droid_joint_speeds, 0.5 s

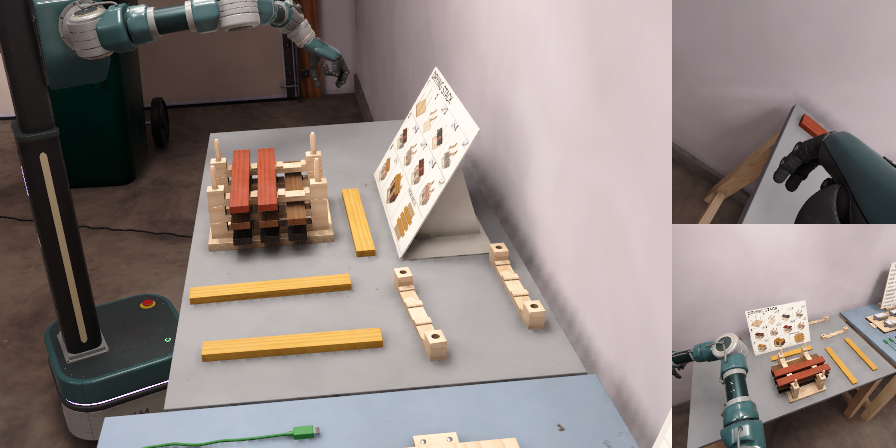R joints 99 28 -113 80 63 -66 85, 689 -117 120, -1 0 -100, 92 -38 -1, 41, tips 15 18 124, 24 74 125, 7 75 125, -10 40 66, -21 39 60. Torso joints 665. Base. Camera -264 -2096 796, 39 80 -46, 89 -45 -5

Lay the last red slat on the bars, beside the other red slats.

[-0.01, -0.03, 0.01, -0.05, 0.01, 0.00, -0.02, 0.57, 0.000, 0.000, 0.000, 0.000, 0.000, 0.000, 0.000, 0.000, 0.000, 0.000, 0.000, 0.000, 0.000, 0.000, 0.000, 0.000, 0.000, 0.000, 0.000]
